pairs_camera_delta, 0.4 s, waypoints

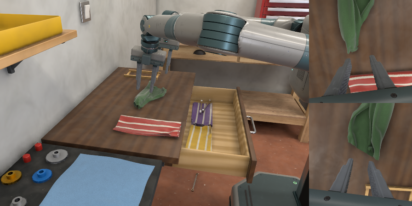R 39 -169 1307, -14 92 36, -97 -21 14, 37. L -40 -64 1046, -12 83 54, 97 22 -12, 45. Base. Camera 1333, 1 -89 -45

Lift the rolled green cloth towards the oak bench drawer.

R: position x=+12 y=+47 z=-27 rotation rx=+4.1 ry=+1.2 rz=-2.4 grip=-7 | L: position x=+0 y=+0 z=+0 rotation rx=-0.8 ry=+0.1 rz=-0.3 | base forward=+0 left=+0 turn_left=+0.0
